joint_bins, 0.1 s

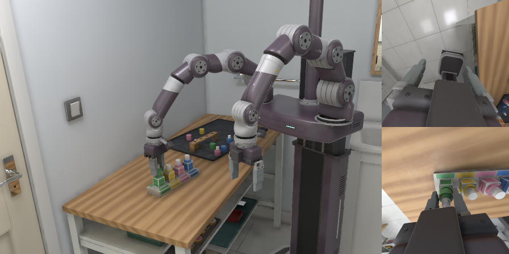R joints 11 58 19 64 0 38 57, 550 -282 102, 1 0 -100, -93 -37 -1, 37. L joints -2 28 29 85 0 38 2, 482 173 212, 0 0 -100, 0 -100 0, 94. Torso joints 807. Base. Camera 1182 909 742, -53 -78 -32, -82 58 -5

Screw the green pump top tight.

129 128 129 129 131 127 123 65 128 128 128 128 128 128 128 255 128 128 128 128
